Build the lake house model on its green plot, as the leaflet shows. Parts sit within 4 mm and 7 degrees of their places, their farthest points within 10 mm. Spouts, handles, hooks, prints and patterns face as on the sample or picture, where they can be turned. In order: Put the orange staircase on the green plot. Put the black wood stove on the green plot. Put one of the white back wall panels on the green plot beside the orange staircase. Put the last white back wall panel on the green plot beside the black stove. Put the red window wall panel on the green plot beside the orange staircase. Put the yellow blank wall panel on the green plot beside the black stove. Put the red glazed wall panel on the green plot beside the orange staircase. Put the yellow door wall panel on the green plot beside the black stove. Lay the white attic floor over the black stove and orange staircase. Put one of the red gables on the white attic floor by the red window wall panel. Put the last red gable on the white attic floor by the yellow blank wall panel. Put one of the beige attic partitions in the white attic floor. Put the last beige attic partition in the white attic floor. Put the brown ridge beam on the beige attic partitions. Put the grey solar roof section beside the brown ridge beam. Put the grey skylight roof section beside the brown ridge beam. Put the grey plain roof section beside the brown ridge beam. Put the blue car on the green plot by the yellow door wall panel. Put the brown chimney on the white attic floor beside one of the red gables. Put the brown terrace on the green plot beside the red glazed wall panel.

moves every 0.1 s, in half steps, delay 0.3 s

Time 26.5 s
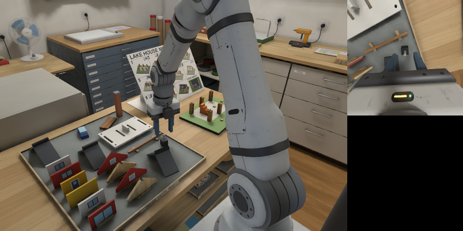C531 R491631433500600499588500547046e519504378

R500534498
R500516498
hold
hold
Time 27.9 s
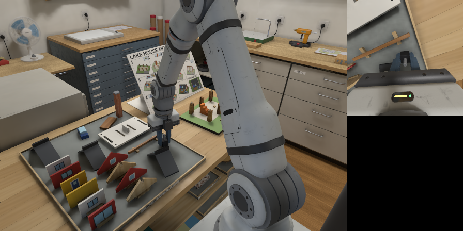C531 R491641433500600499588500547023e516508384

R500480500500502500500
R504460504500506500500
R515440519500518500500
R530436535500530500500
R545444556500536500500
R559458569500538500500
R566474581500538500500
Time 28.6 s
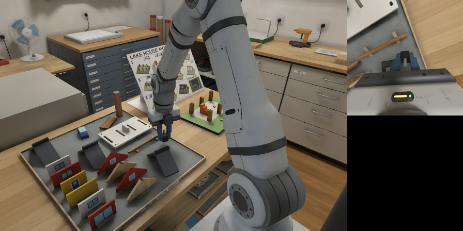C531 R493633436500600499592500540023e520504380

R570482585500536500500
R570488585500534498500
R570490585502534498500
R570492585502534500500
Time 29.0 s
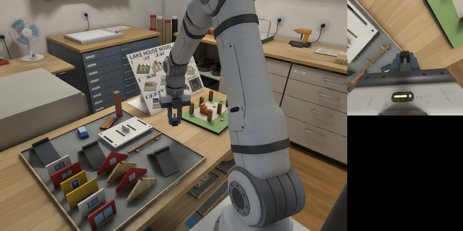C531 R503625448500600499598501518023e525505383

R570492585500532500500
R570490585500532500500
R570492585500534498500
R570490585502534498500
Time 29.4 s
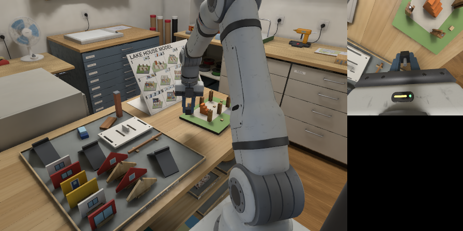C531 R519623467500600499600500490023e533512394

R570492583502534500500
R570492583502532500500
R570494583500532500500
R566506581500534500500
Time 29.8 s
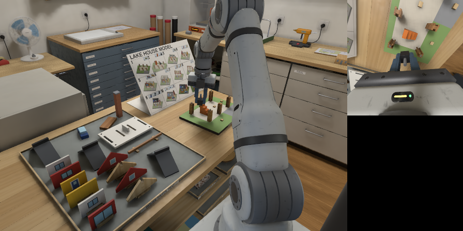C531 R533621485500600499595500467023e539521404

R561524573500532500500
R540552548502526500500
R519570523502518498500
R504564506502510498500
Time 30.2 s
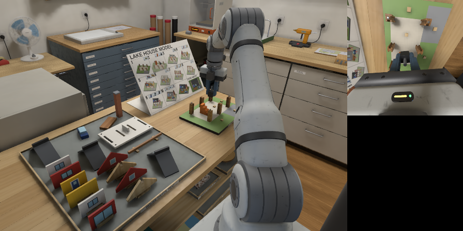C531 R547621501499600499584500446023e546535415

R500544500500504500500
R500520498
R500508498
hold
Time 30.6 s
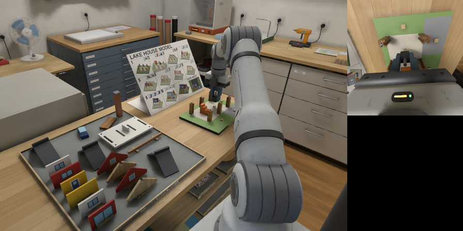C531 R551632506500600499578499437023e547542419

hold
R500500500
R500506498
R500510498
R502512498
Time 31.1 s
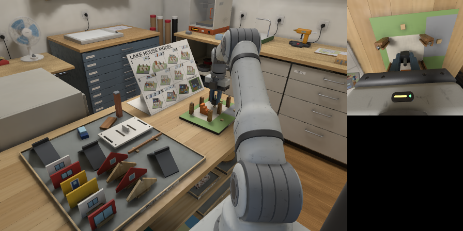C531 R551635506500600499577500437023e547543420

R502510498
R500508498
R500504500
R502502502
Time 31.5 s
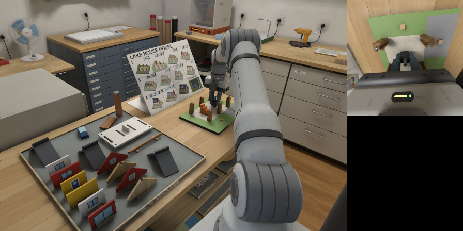C531 R551637506500600499577500437023e547543420

R500502502
hold
R498500500
R498500498
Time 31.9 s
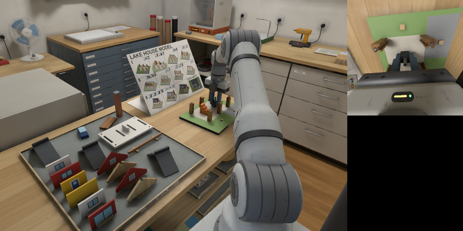C531 R551638506499600499577500437023e547544421

R500502498
R500504500
R500506500
R500506500
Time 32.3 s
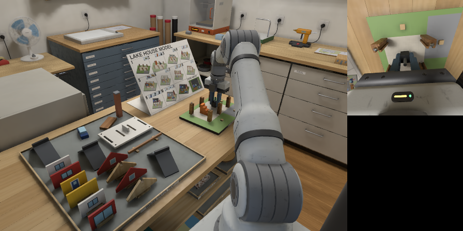C531 R551638506500600499577500437023e547544421

R500504500
R500504500
hold
hold
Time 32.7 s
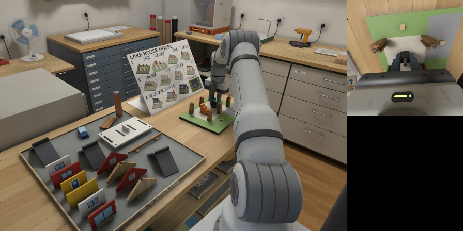C531 R551639506500600499577500437023e547545421

R500500500
R500498500500502500511
hold
hold
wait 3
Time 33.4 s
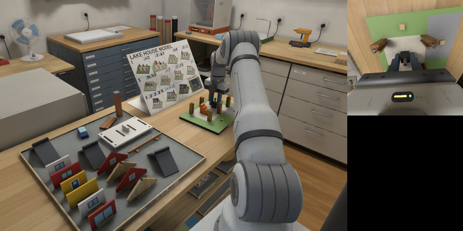C531 R551639506500600499577500436033e547545421

R500480500
R500456498
R498432496
R491424488
R468436462
R443456431
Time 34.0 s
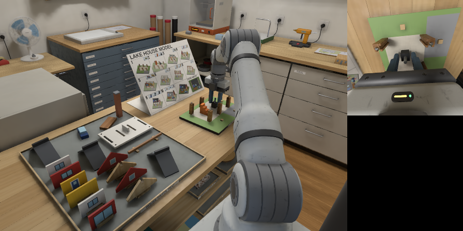C531 R551634506500600499577500436034e547541419

R428476413
R426490409500502500500
R426498409
R424500406500502500497
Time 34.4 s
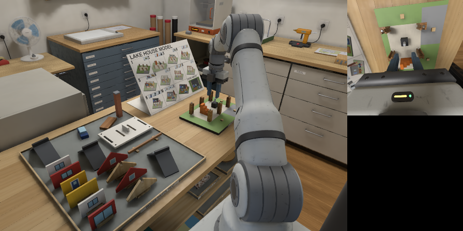C531 R543622496500600500577500436034e542526409

R424498406500500500497
R426498409
R426498409498502500500
R426498407
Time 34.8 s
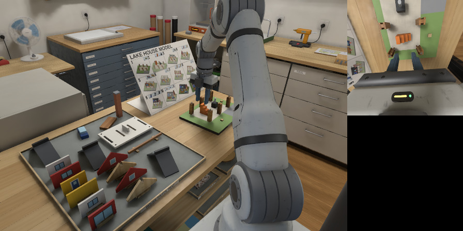C531 R528622478500600500576500435034e535514397

R426498407
R426498407
R426500407498502502500
R426500407
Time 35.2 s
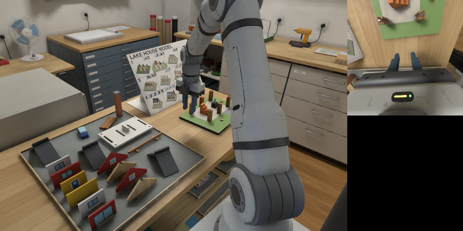C531 R513621459501600500576499434031e529506385

R428498407
R428498407
R428498405500502500500
R428500405
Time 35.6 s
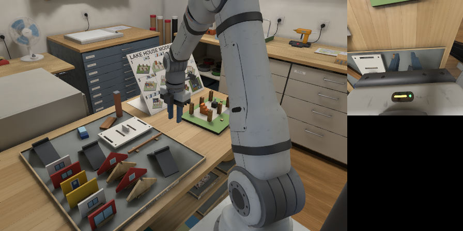C531 R498621440500600500575499434031e524501374

R428498405
R428498405
R430498403498502502500
R430498403498502502497
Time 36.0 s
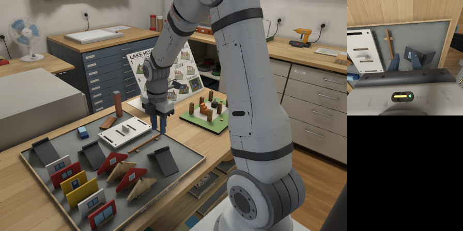C531 R485621423501600500574499433031e520498366

R432500403
R432500401
R432500401
R432498401500502502500
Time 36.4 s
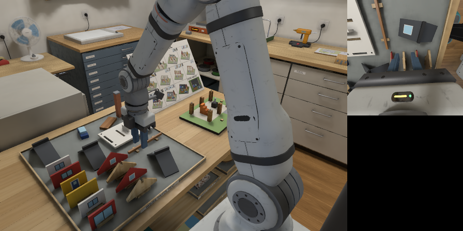C531 R469621401501600500574499432028e515496355

R437498399
R439500397
R444510401498502500500
R450520414
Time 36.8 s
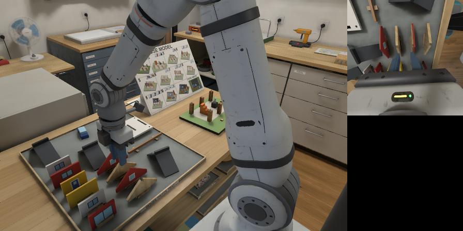C531 R457621383501600500573500432028e512495350

R465528442
R481530471
R494520492
hold
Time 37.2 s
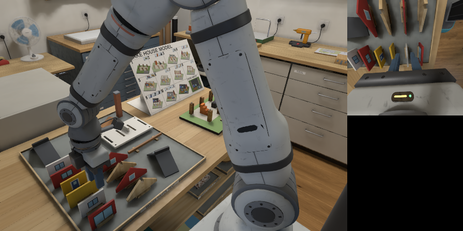C531 R446623364501600500572500431028e506496343

R500500500
hold
R500502500
R500512500
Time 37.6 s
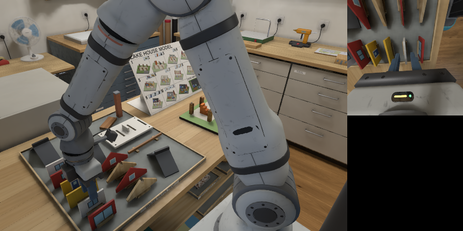C531 R444627360501600500572499431028e502498343

R502526500
R500540500
R500546500
R500540500
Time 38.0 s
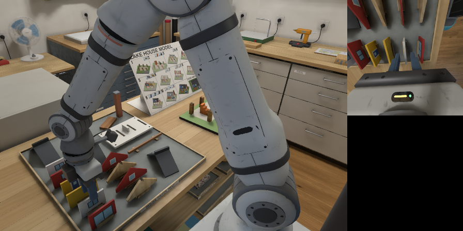C531 R444628360501600500572499431028e500499343

R500528500
hold
R500504500
hold
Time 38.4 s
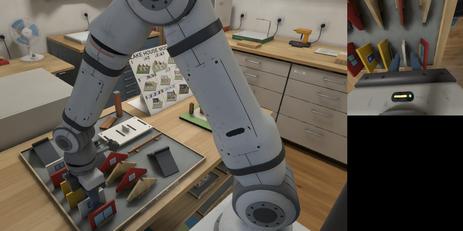C531 R444637360501600500572499431028e494502345

R500500500500500500472
hold
hold
hold
hold
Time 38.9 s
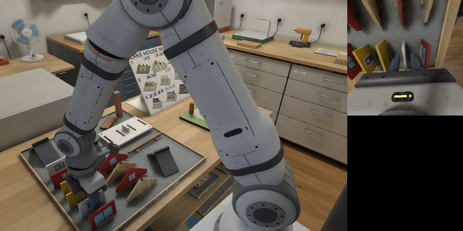C531 R444638360501600500572499431028e494503345

hold
hold
hold
R500478500
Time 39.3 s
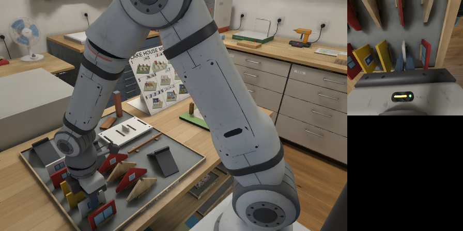C531 R444638360501600500572499431005e494503345

R502454504
R513430523
R526424549500498500500
R537434576
R546452594
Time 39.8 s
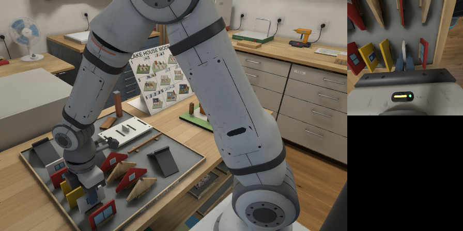C531 R445630361501600500573499431005e500499344

R551470602
R553480607
R553486607502498500500
R553490607
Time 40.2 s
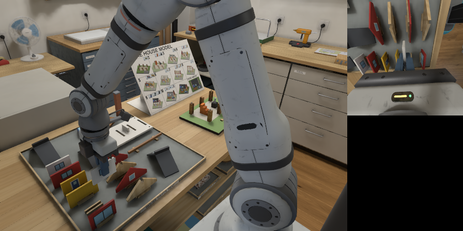C531 R452620376500600499573499432005e509496346

R555490607502498498500
R559490607
R559490607
R559492605500498500500
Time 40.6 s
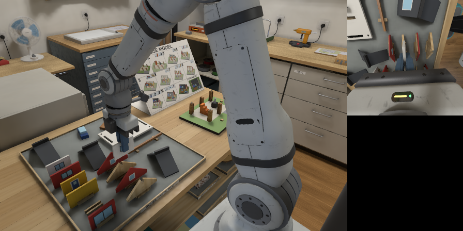C531 R464617400500600499574499432005e516495355

R559494603
R561494603
R563494603502498498500
R563494603
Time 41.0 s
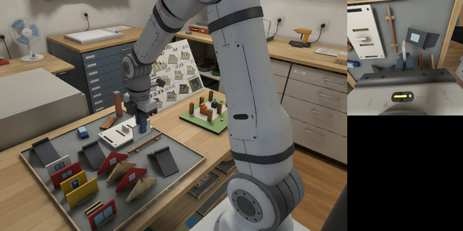C531 R476615421500600499574499433005e519497364

R563494601
R564494599502498500500
R566496599
R566496599
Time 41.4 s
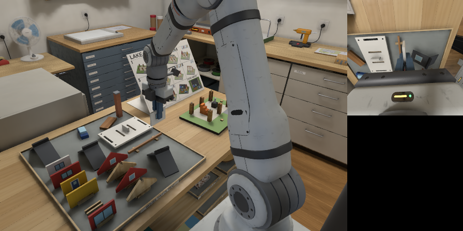C531 R489613442500600499575499434005e522501374

R568498599
R568498597500498498500
R570498595
R568498597
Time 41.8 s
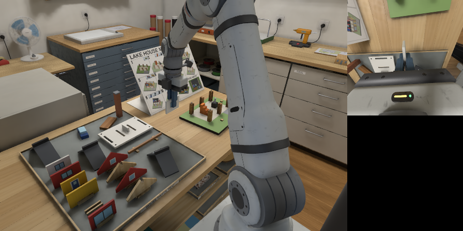C531 R502613462500600499576500435005e526507386

R570500595502498500500
R570502593
R564514587
R557526577
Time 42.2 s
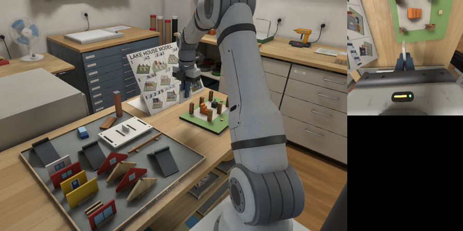C531 R516612482500600499577499436005e531516399

R536534550
R517532523
R502520504
R500508500500498500500
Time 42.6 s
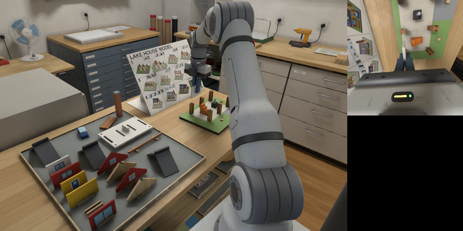C531 R527616496500600499577499436005e535525408

hold
R500500500500500500500
hold
hold
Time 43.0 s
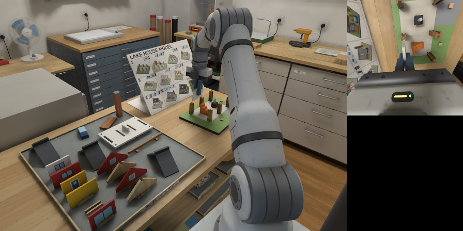C531 R528620498500600499577500437005e536529411

hold
R500504498
R500508498
R500512500
R500510500
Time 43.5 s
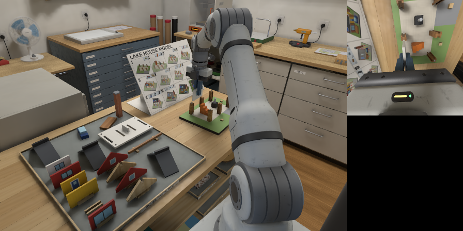C531 R528620497500600500577500436005e535529411

R500508498
R502504498
R502502500
R500502502
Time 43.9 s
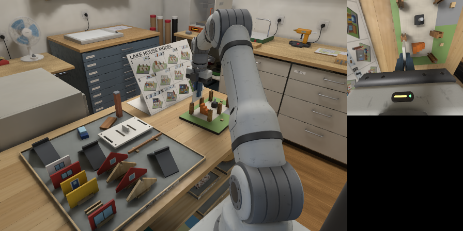C531 R528622497500600499577500436005e535530411

hold
R498500500
R498500498
hold
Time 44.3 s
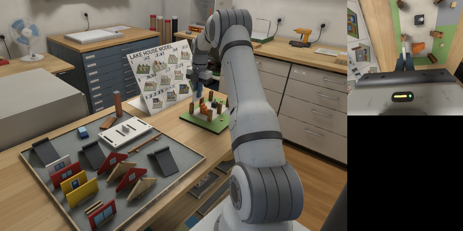C531 R528623498500600499577500436005e535530412

R502500498
R502502498
R500504500
R500506500
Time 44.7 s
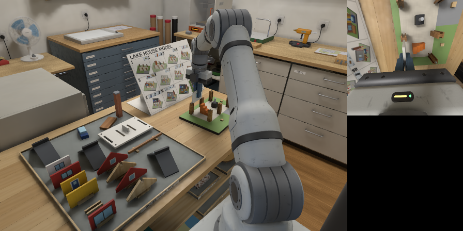C531 R528623497500600500577500436005e535530411

R500510500
R500512500
R500510500
R500510500
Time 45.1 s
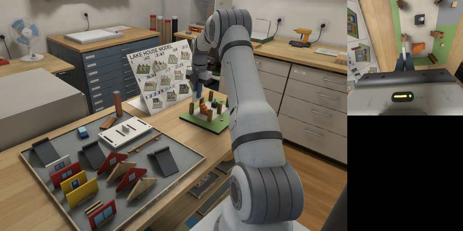C531 R528624497500600499577499436005e535530412

R500512500
R500512500
R500510500
R502510498
